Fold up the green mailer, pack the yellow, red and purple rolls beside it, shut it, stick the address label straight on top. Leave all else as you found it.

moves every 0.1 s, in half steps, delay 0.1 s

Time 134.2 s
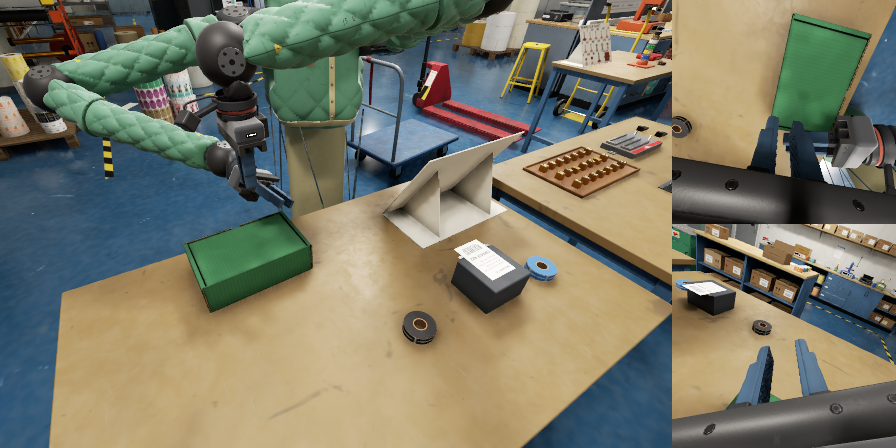C538 R482605400577517438455445429025e324566471 L461583385500600500447500585014e572505443

R635498505483478520503e602472392
R638496504483478520500e613466393
R634498503483478520500e616462403
R635500505483478520500e624458409
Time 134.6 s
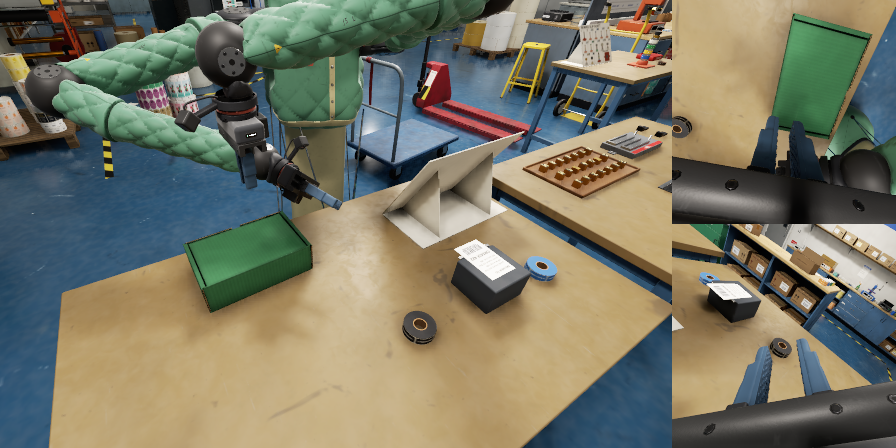C538 R506605400582520447472433431028e340560455 L461583385500600500447500585014e572505443

R637498505481478522503
R635502505483480521500
R632502504483480520500e638446431
R637504505483478520500
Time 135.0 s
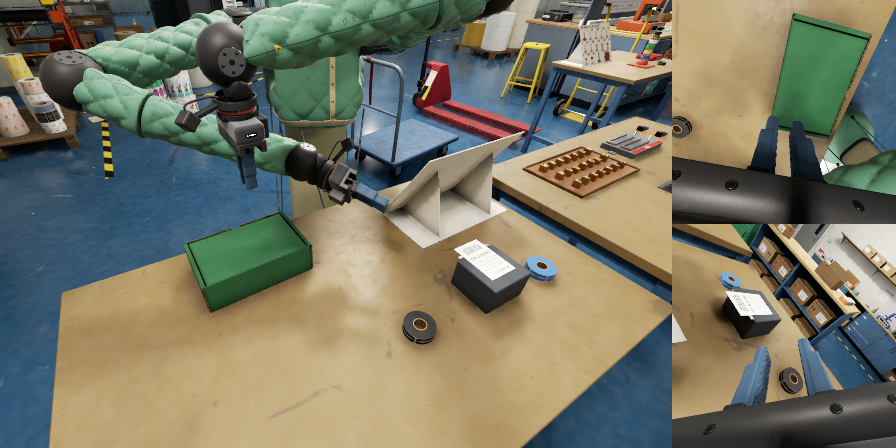C538 R534606400586526457492422438031e365550438 L461583385500600500447500585014e572505443

R637506505483478521503
R632512504483478521500
R628518505481478520500e656454470
R603526504484482517500e632470481
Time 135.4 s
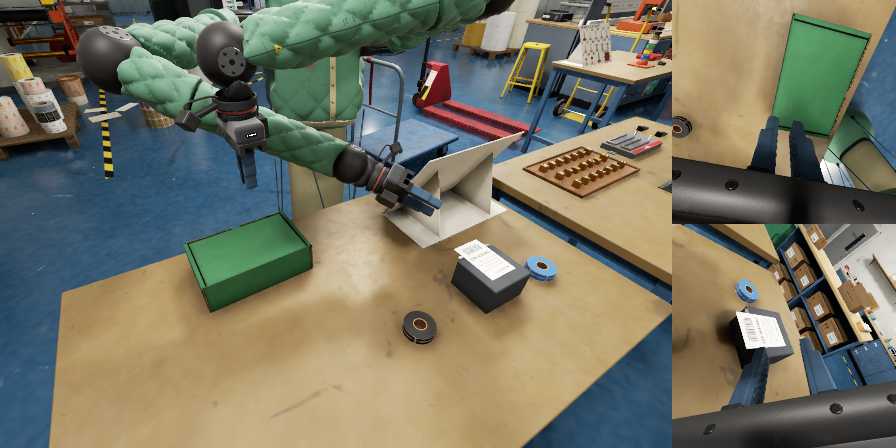C538 R562609400588533468513415449034e396537427 L461583385500600500447500585014e572505444

R578526505487488514500e599494488
R543518504494494508500e559508494
Re526514497
R498496501
